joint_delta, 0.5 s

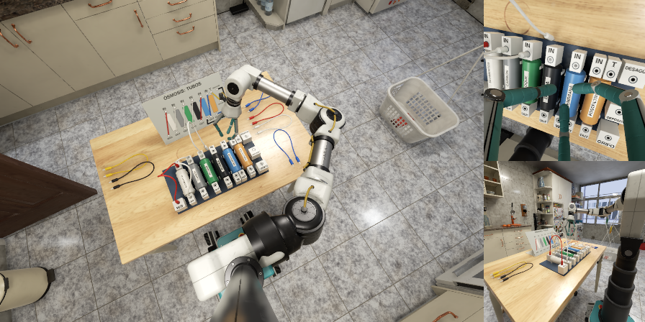R joints 71 52 -68 90 -86 91 -34, 517 -180 196, -11 28 -95, -35 -91 -22, 27, tips 0 -20 199, 18 10 200, -17 10 200. Torso joints 383. Base. Camera 45 -35 1122, 32 -15 -93, -44 -90 0

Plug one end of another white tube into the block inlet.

R512341496239526482722499t500500500i500500500m500500500 B500500500
